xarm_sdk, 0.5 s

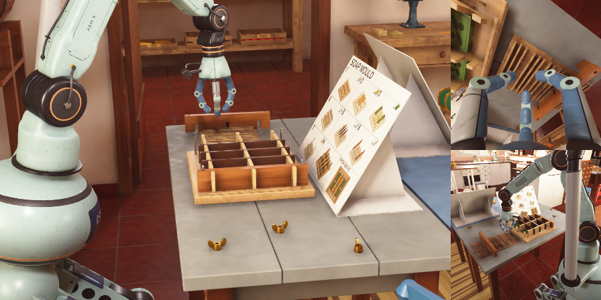R 365 245 110, 3 -1 -100, 3 100 -1, 38, tips 0 -27 147, 24 13 146, -23 13 147. Base. Camera 209 -1676 622, 9 95 -31, 99 -10 -3
arm.set_servo_cartesian([364.9, 245.2, 110.1, -179.4, 1.7, 178.2])
arm.set_gripper_position(227)
arm.move_thumb(0.0, -26.8, 146.6)
arm.move_index(23.6, 13.5, 146.3)
arm.move_middle(-23.3, 13.4, 146.5)
base.move(0.0, 0.0, 0.0)

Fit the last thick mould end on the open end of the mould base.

arm.set_servo_cartesian([363.5, 367.5, 96.4, -180.2, 0.0, 177.8])
arm.set_gripper_position(231)
arm.move_thumb(0.0, -26.9, 146.6)
arm.move_index(23.7, 13.5, 146.3)
arm.move_middle(-23.7, 13.9, 146.8)
base.move(0.1, -0.2, 0.0)
